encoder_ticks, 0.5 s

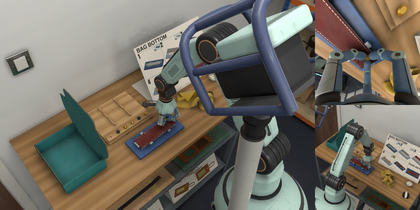R joints -1 27 116 0 30 71, 419 4 38, -1 0 -100, 34 -94 0, 10, tips 0 -13 132, 12 6 132, -12 7 132. Torso joints 281. Base. Camera -162 612 1095, 48 -46 -75, -69 -73 0
2041,2359,3370,2044,2384,2853,10,0,-13,132,12,6,132,-12,7,132,281,0,0,2048

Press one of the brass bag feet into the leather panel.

2041,2365,3370,2045,2378,2852,7,0,-14,132,13,6,132,-13,7,132,282,0,0,2048
